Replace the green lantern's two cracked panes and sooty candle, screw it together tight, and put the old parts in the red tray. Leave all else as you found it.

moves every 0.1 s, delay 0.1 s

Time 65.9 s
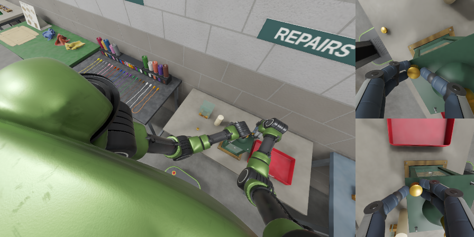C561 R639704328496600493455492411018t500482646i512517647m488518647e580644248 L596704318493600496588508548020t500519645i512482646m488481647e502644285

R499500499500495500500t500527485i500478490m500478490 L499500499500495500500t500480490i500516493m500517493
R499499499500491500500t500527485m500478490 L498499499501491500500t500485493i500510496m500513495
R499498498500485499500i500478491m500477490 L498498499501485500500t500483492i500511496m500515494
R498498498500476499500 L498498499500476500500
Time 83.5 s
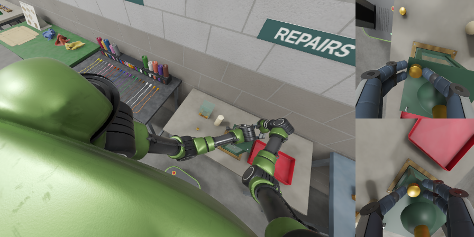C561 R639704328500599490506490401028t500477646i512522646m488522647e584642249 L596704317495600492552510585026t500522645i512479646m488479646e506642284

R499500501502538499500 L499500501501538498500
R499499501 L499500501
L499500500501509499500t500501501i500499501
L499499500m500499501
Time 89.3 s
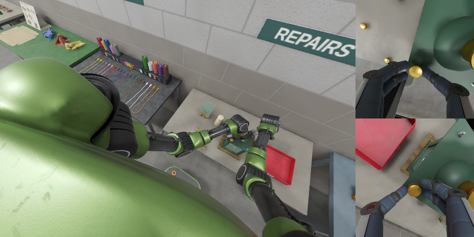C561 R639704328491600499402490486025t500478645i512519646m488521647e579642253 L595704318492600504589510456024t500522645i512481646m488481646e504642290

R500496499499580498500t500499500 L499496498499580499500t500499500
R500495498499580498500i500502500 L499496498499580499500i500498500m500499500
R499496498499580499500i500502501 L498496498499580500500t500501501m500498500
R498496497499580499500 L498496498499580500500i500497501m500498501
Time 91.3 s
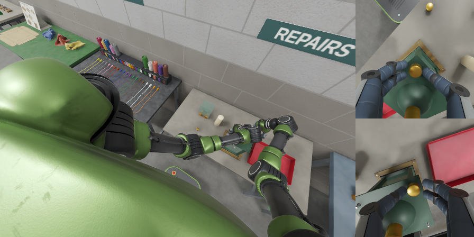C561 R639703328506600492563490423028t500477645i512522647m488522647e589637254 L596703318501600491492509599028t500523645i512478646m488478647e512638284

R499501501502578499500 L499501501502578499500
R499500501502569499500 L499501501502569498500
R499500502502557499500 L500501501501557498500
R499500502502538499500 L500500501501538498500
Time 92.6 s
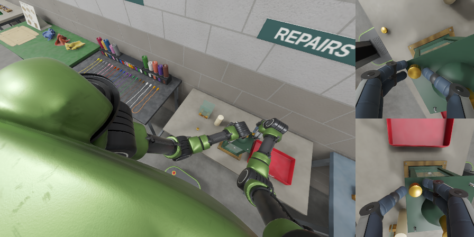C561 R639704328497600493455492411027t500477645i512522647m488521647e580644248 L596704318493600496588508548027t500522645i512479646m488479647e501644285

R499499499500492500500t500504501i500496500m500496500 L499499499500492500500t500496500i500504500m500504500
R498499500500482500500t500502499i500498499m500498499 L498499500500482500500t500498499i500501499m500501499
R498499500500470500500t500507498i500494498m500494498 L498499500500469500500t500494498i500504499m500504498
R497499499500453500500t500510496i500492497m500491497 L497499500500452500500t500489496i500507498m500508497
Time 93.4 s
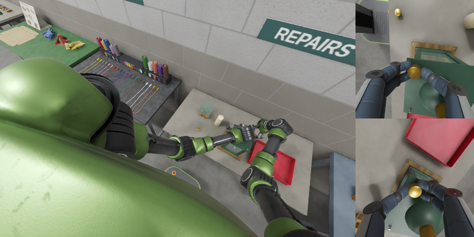C561 R639704328502600491515491402015t500482645i512513646m488515646e584642249 L595704318496600491543509590015t500518644i512486645m488486645e506642284

R497498498501420501500t500515494i500491497m500489496 L497498499501420501500t500486495
R497498497500420501500 L497498499501420501500
R497498497500420501500i500492497 L497498499501419501500i500508497m500510496
R498498497499420501500 L497498498501419501500
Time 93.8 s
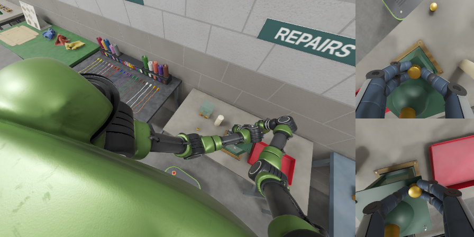C561 R639704328508600495583491445014t500482645i512512646m488514646e591635256 L596704317504600491464510593014t500517644i512486646m488486646e516635285

R498498496499420502500 L497498498500420501500
R499497496498420501500 L497498498499420501500
R499497496498420501500 L497498498499420501500
R500498496498420500500 L497498498499420501500
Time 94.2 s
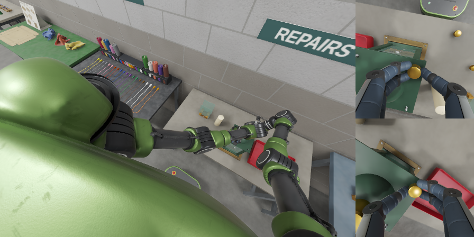C561 R639704328509600503597491524014t500482645i512512646m488514646e597625265 L596704318510600498407510535014t500517644i512486645m488486646e526626290

R500498496498419500500 L498498497498420501500
R501497496498419500500 L498498497498419501500
R502497497498419499500 L499498498498419501500
R502497497498420499500 L499498498498419500500
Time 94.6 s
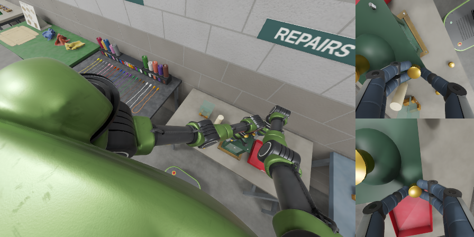C561 R638704328504600509547491588014t500483644i512512646m488514646e596620271 L595704317508600505411510455014t500517644i512486645m488486646e528621295

R502498498499420498500 L499498498498420500500
R502498498499420498500 L499498498498420499500
R502498499499419498500 L499498499498420499500
R502498499499419498500 L500498499498419499500
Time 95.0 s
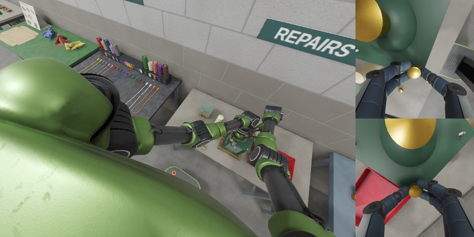C561 R638704327496600509467490594014t500483644i512513646m488514646e589628268 L596704317502600509474510404014t500517644i512486645m488486646e521628297

R502498500500419498500 L500498499498419499500
R501497500500420498500 L500498500499419498500
R501497501500420498500 L499498500499419498500
R500498501500420498500 L499498500500420498500
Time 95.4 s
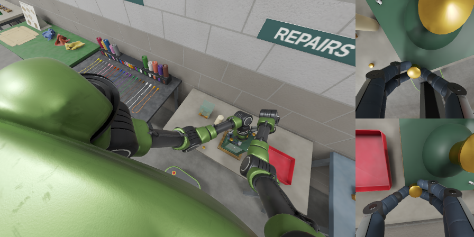C561 R639704328491600503408490538014t500483644i512513646m488515646e582637259 L596704318494600508554509416014t500517644i512486645m488486646e510637294

R499498501501422498500 L499498500500421498500
R499497501501431498500 L499498500500430498500
R499497500502443498500 L499498500500443498500
R499497500501462498500 L499497500501462498500
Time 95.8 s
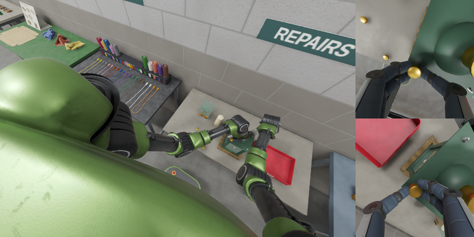C561 R638704328491600496409490459014t500483644i512513646m488515646e578643251 L595704318490600501598510482014t500517644i512486645m488486646e502643288

R499497500 L498497500501479498500
Rt500511496i500492497m500490497
Rt500509497i500494497m500492497
R499498499500499500500
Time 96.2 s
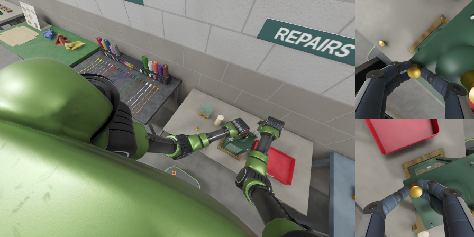C561 R639703328494600494427492432014t500483644i512513646m488515646e578644248 L596704318492600498599508514014t500517644i512486645m488486646e501644286

Ri500494498
hold
hold
L498499499500500500500
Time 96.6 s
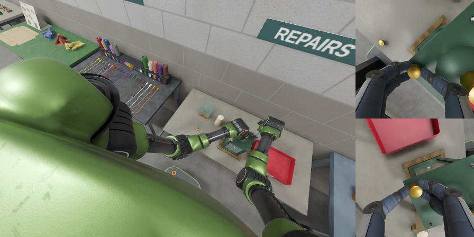C561 R639703328494600494428492432014t500483644i512514646m488516646e578644248 L596704317492600499599508515014t500517644i512486645m488486646e501645286

hold
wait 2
L498498499500503500500t500488496m500509497
L498497499501507500500t500495499i500503499m500504499
L498496499501515500500t500501500i500499500m500499500
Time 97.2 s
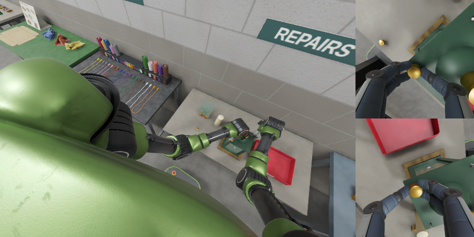C561 R639703328494600494428492432014t500483644i512514646m488516646e578644248 L596704317492600498598508515014t500517644i512486645m488486646e501644286

L499496498501525500500t500502500i500498500m500498500
L499496498500539500500t500502499i500497500m500497500
L499496498500551500500t500502499i500497500m500496500
L498497499500559499500m500497500
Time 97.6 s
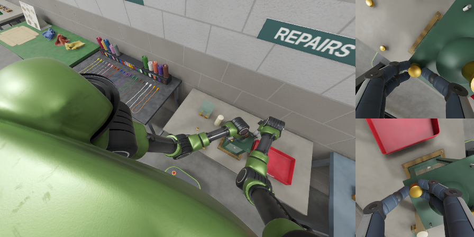C561 R639703328494600494428492432014t500483644i512514646m488516646e579644248 L596703317491600501599509495020t500520645i512483646m488484646e502644287

L498499499500563499500t500501500
L499500499499565499500i500497500m500497500
L499501499499565499500t500501501
L499501499499565499500i500497501m500497501
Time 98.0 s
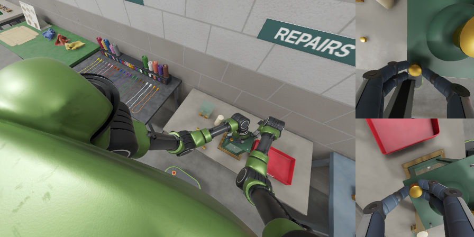C561 R639703328494600494428492432014t500483644i512514646m488516646e579644249 L595703317493600506577509437024t500522644i512481646m488481646e506641291

L498501499499564499500t500501501
L498500498499557500500
L498500498499547500500
L499500498499531500500
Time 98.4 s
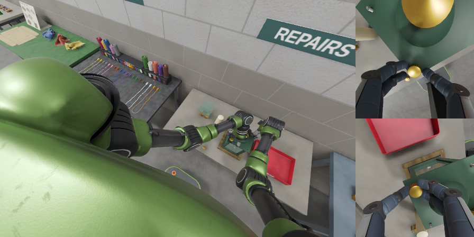C561 R639703328494600494428492432014t500483644i512514646m488516646e578644248 L595704317499600509522509403028t500523645i512478647m488478647e513635295

hold
hold
hold
hold
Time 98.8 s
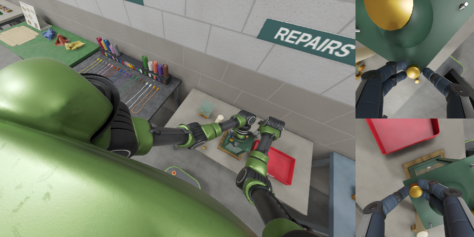C561 R639703328494600494428492432014t500483644i512514646m488516646e578644248 L595704317501600508496508400028t500523645i512478647m488478647e517631296

hold
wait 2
Rt500508498i500493497m500491497 L498498500
L498498501
hold
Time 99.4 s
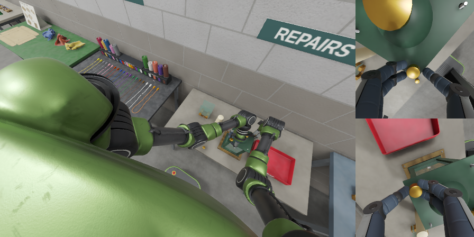C561 R639703328494600494428492432014t500483645i512513646m488516646e578644248 L596704317501600508495508400028t500523645i512478647m488478647e517631296

hold
hold
hold
Lt500495500i500505500m500505500
L499499500500499500500
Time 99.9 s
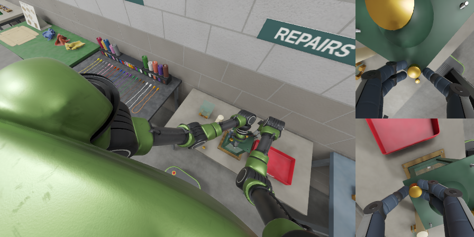C561 R639703328494600494428492432014t500483645i512513645m488515646e578644248 L595704317501600508495508400028t500523645i512478647m488478647e517631296

L499499500500496500500t500495500i500505500m500505500
L499499500500492500500t500498499i500502499m500502499
L499499500500482500500t500493497i500505498m500505498
L499499500500470500500t500489495i500508497m500508497
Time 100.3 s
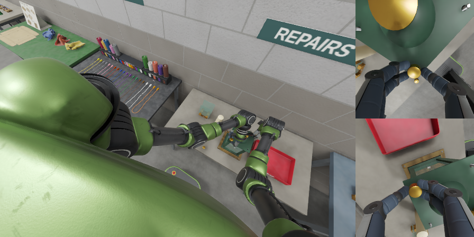C561 R639703328494600494428492432014t500483645i512513645m488515646e578644248 L596704317500600508500508400019t500519645i512483646m488483646e517631297

L499499500501452500500t500492497i500505498m500505498
L500498501501438500500t500492497i500505498m500505498
L499498501500427499500t500490497i500506498m500506498
L499498501500423499500t500488496i500507498m500507498
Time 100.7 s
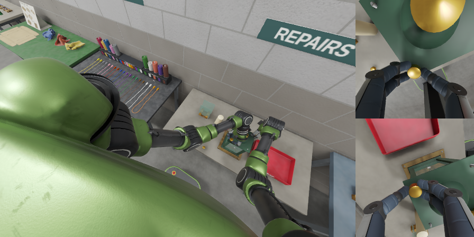C561 R639703328494600494428492432014t500483645i512513645m488515646e578644249 L596704318495600508546509412015t500518644i512485645m488485645e512636295

R498499500 L499498501500420498500t500486495i500508497m500508497
L499498501500422498500m500508497
L499497501500430498500t500486494
L499497501500443498500
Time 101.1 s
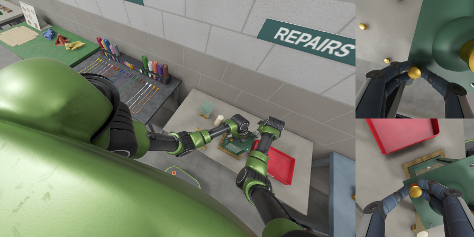C561 R639703328494600494428492432014t500483645i512513645m488515646e578644249 L596704318491600502596509473015t500518645i512486645m488486645e504642290

L499497500500462498500
L499497500501478499500
Rt500509496i500495498
hold
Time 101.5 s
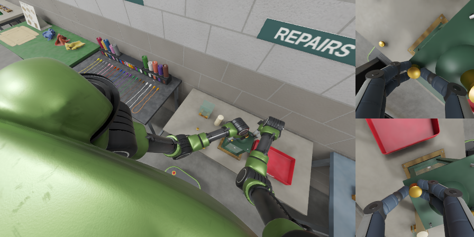C561 R639703328494600494428492432014t500483645i512513645m488515646e578644248 L596704318492600498599508513014t500517644i512485645m488485646e501644287

hold
hold
hold
L498499499
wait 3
L498497500500502500500t500489496m500508497
L499496500500506500500t500495499i500503499m500503499
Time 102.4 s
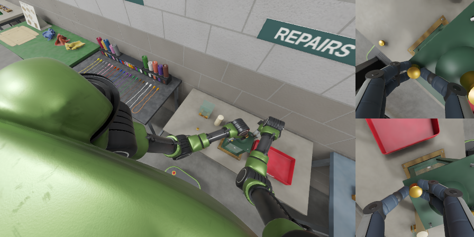C561 R639703328494600494428492432014t500483644i512513645m488515646e578644248 L596704318492600499598508515014t500517644i512485645m488485646e501644286

L499496500500515500500t500501500i500499500m500499500
L499495499500525500500t500502500i500498500m500498500
L498495499500539500500t500503500i500497500m500497500
L498496499500550500500
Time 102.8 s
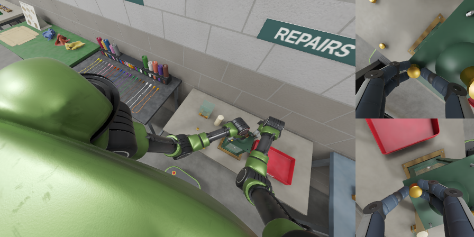C561 R639703328494600494428492432014t500483644i512513645m488515646e578644248 L596703318492600500600508504018t500519645i512483646m488484646e502644287

L498498499499558500500
L498500499499563499500
L499500498499565499500
L498501498499565499500t500500499
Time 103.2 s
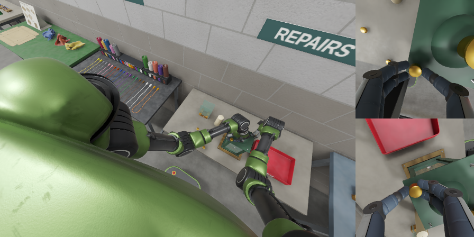C561 R639703328494600494428492432014t500483644i512513645m488515646e579644249 L596703318492600505587509451022t500521645i512481646m488482646e505642290

L499501499499565499500
L498501499499563499500
L498501498499557500500
L498500498499547500500
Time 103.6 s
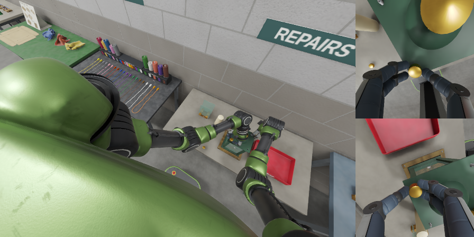C561 R639703328494600494428492432014t500483644i512513645m488515646e578644248 L596704318497600508537509408023t500521644i512481646m488482646e512636294

L498500498499531500500
Lt500500501i500498500m500498500
L498499499500507500500t500501501i500497500m500497500
Li500497501m500497501
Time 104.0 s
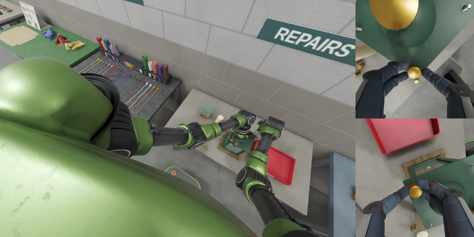C561 R639703328494600494428492432014t500483644i512513645m488515646e578644248 L595704317500600508498508400023t500521644i512481646m488481646e517631296

Lt500502501
hold
L499499500t500497501i500504500m500504500
Lt500496500i500505500m500505500
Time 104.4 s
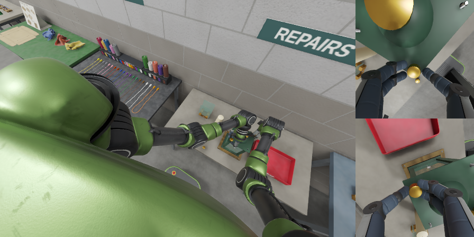C561 R639703328494600494428492432014t500483644i512513645m488515646e578644248 L595704317500600508495508400028t500523645i512478647m488478647e518631296

L499499500500499500500t500495500i500505500m500505500
L498499500500496500500t500498499i500501499m500502499
L498499500500492500500t500493497i500505498m500505498
L498499500500482499500t500488495i500509497m500509497
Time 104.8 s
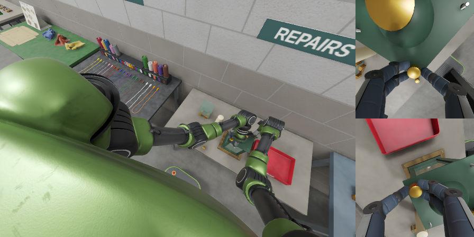C561 R639703328494600494428492432014t500483644i512513645m488515646e578644248 L595704317500600508497508400019t500519645i512483646m488483646e518631296

L499499500500470499500t500484494i500511496m500511496
L499498500500452500500
L499498501500438500500t500487495i500508497m500508497
L499498501500427500500t500486495i500509497m500509497
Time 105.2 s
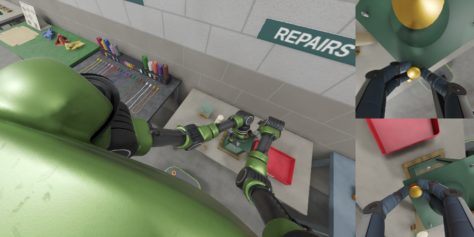C561 R639703328494600494428492432014t500483644i512513645m488515646e578644249 L596704317497600508529508405014t500517644i512485645m488485646e514634295

Rt500508497m500490496 L499498501500422499500
L499498501500420499500
L499498501500422498500
L499498501500431498500
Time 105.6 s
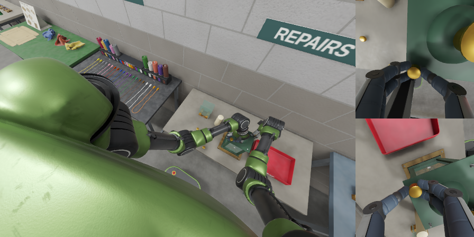C561 R639703328494600494428492432014t500483644i512513645m488515646e578644249 L596704318491600504589510454014t500517644i512486645m488486646e505641291

L499498500500443498500
L499498500500462498500
L499498500501478499500
Lt500491497i500505498m500506498
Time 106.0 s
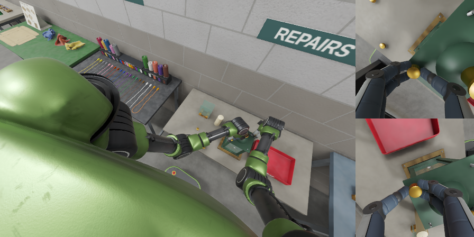C561 R639703328494600494428492432014t500483644i512513645m488515646e578644249 L596704318492600498599508510014t500517644i512485646m488485646e501644287

hold
hold
hold
hold
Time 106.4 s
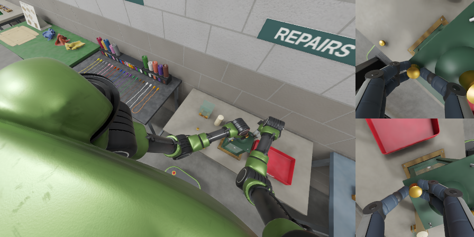C561 R639703328494600494428492432014t500483644i512513645m488515646e578644249 L596703318492600499598508515015t500517644i512484646m488485646e501644286

R499495499 L498495500
R499490499 L498490500
R499482499 L498482500
R497473500 L497473500
R490461501500499500500 L491461501
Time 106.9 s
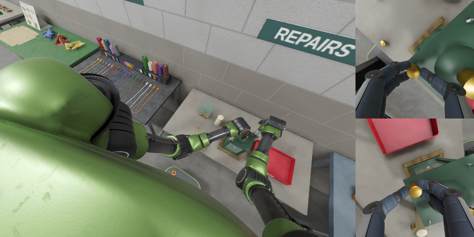C561 R639700328494600494428492432014t500483644i512513645m488515646e578644248 L596701318492600499599508515015t500517644i512484646m488485646e501644286

R480454504500498500500 L481454503500499500500
R462463507500496500500 L463463506500498500500
R446478510500495500500 L446479509500497500500i500507498m500508497
R433493512500494500500 L433494512500496500500t500489496i500509497m500509496
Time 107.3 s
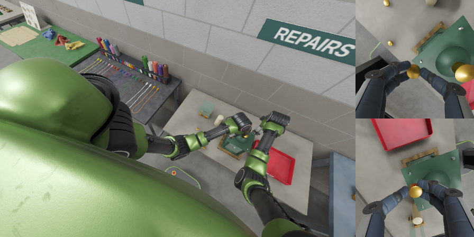C561 R633689329495600494429492430014t500483644i512513645m488515646e576645248 L590689319493600499598508516015t500517644i512484646m488485646e498646286

R428501513500493500500 L428502513500496500500t500488495i500510496m500510496
R426505514500493500500 L426505513500495500500t500487495m500511496
R426507514500493500500 L427506513500495501500
R427510513500493501500 L427510513500495501500
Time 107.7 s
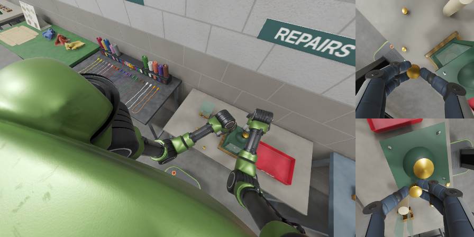C561 R613689333495600494434492425014t500483644i512513645m488515646e569648246 L570689323493600499598507521014t500516644i512485645m488485646e483652283

R428513513500493501500 L429514513500495501500
R431521512500493501500 L431522512500496501500
R434529512500493500500 L435529511500496500500
R440539511500493500500 L441540510500496500500
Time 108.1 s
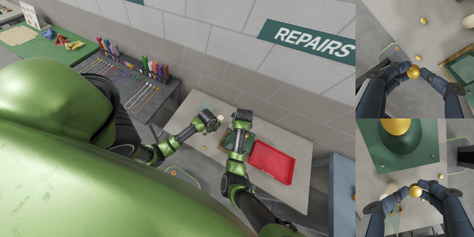C561 R591693337495600493440492421014t500483644i512513645m488515646e562649244 L548694327493600498596508526014t500516644i512485645m488485646e467655277

R447547510500493500500 L448549508500495500500
R458557507500492501500 L459558506500495501500
R469563505501492501500t500510497i500494498m500489496 L470564504500495501500t500490497i500508498m500509497
R481569502501492501500t500512496i500493498m500488495 L481569503500495500500t500492497i500506498m500507497
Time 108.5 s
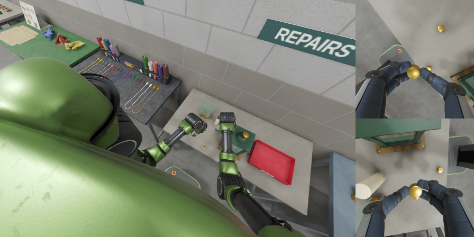C561 R576708340496600492446492416014t500483644i512513645m488515646e558650244 L533709330493600497595508530014t500516644i512485645m488485646e457655269

R490571500501493500500t500513495i500491497m500487495 L490571501500495500500t500490497i500507498m500508497
R496572499501494500500 L495572500t500489496i500509497m500509497
R499570499 L498570499501497500500t500487495i500510496m500511496
R499563499 L499563498
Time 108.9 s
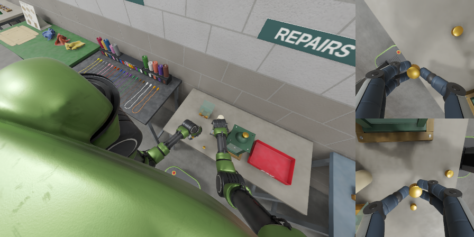C561 R572730341497600492452492412014t500483644i512513645m488515646e557649247 L530730331493600496594508534015t500517645i512485646m488485646e456655268

R500553498 L499553498
R499539498 L500539498
R500527498 L499527499
R500518498 L500519499
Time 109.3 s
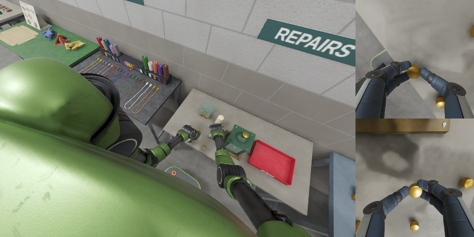C561 R572746341496600493453492412014t500483644i512513645m488515646e558645254 L530746330493600497593508536014t500516645i512485646m488485646e459655271

R500513498t500511497i500494498m500489496 L500513499t500492497i500506498m500507497
R500508498t500508497i500496498m500491496 L500509499
hold
Lm500508497
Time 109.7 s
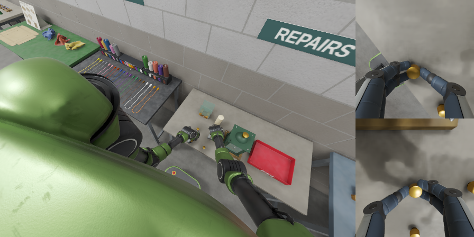C561 R572750341496600493453492412014t500483645i512513645m488515646e558643259 L530750331493600497593508536014t500516644i512484646m488484646e461656272

R500501499i500495499 Lt500490497i500509497m500510497
Rt500510497i500494498m500489496 Lt500489496i500510496m500511496
Rt500512496i500492498m500488496 Lt500488496i500511496m500512496
Rt500513495i500491497m500487495
